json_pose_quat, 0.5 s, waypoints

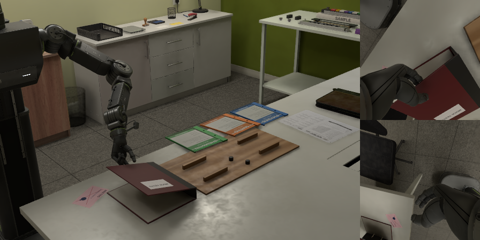R 400 -264 136, 56 80 -21, -12 -17 -98, 22, tips 12 22 104, 20 57 105, 6 57 105, -8 34 55, -18 33 50. L 593 210 85, 97 -8 -22, 23 35 91, 18, tips 13 -24 105, 20 -55 106, 5 -55 106, -8 -34 56, -18 -33 50. Base. Camera 1856 -600 920, -70 58 -41, 65 76 -3
{"right": {"position": [0.400, -0.264, 0.136], "rotation": [0.600, -0.742, 0.232, -0.189], "gripper": 0.022, "thumb": [0.012, 0.022, 0.104], "index": [0.020, 0.057, 0.105], "middle": [0.006, 0.057, 0.105], "ring": [-0.008, 0.034, 0.055], "little": [-0.018, 0.033, 0.050]}, "left": {"position": [0.593, 0.210, 0.085], "rotation": [0.531, 0.463, 0.628, 0.331], "gripper": 0.018, "thumb": [0.013, -0.024, 0.105], "index": [0.020, -0.055, 0.106], "middle": [0.005, -0.055, 0.106], "ring": [-0.008, -0.034, 0.056], "little": [-0.018, -0.033, 0.050]}, "base": [0.000, 0.000, 0.000]}

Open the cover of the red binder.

{"right": {"thumb": [0.013, 0.022, 0.105], "middle": [0.006, 0.057, 0.106]}, "left": {"position": [0.594, 0.235, 0.121], "rotation": [0.635, 0.306, 0.666, 0.243], "thumb": [0.012, -0.024, 0.105], "middle": [0.005, -0.054, 0.105], "ring": [-0.009, -0.034, 0.056], "little": [-0.018, -0.033, 0.051]}}
